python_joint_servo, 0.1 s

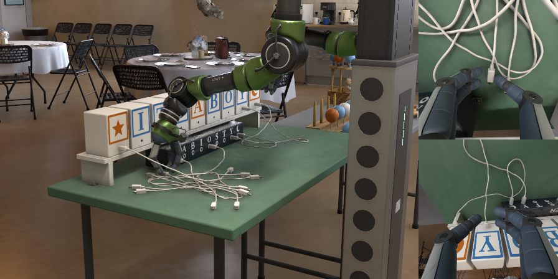R joints 2 -21 120 -39 -84 -88, 381 -299 992, 26 1 -97, 0 100 1, 22, tips 0 -20 146, 12 19 146, -12 19 147. L joints 2 -5 79 -39 -64 -92, 442 290 826, 6 -6 -100, 27 96 -4, 21, tips 0 19 145, 12 -19 147, -12 -19 146. Torso joints 813. Base. Camera -579 1659 1328, 52 -82 -24, -85 -53 -1
right.servo_j([0.035, -0.373, 2.103, -0.687, -1.470, -1.533])
right.gripper.move(0.022)
right.move_thumb(0.000, -0.020, 0.146)
right.move_index(0.012, 0.019, 0.146)
right.move_middle(-0.012, 0.019, 0.147)
left.servo_j([0.043, -0.079, 1.384, -0.678, -1.112, -1.606])
left.gripper.move(0.021)
left.move_thumb(0.000, 0.019, 0.145)
left.move_index(0.012, -0.019, 0.147)
left.move_middle(-0.012, -0.019, 0.146)
torso.move(0.813)
base.move(0.000, 0.000, 0.000)

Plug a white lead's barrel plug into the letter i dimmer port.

right.gripper.move(0.021)
left.servo_j([0.059, -0.087, 1.359, -0.688, -1.075, -1.593])
left.move_middle(-0.012, -0.019, 0.147)
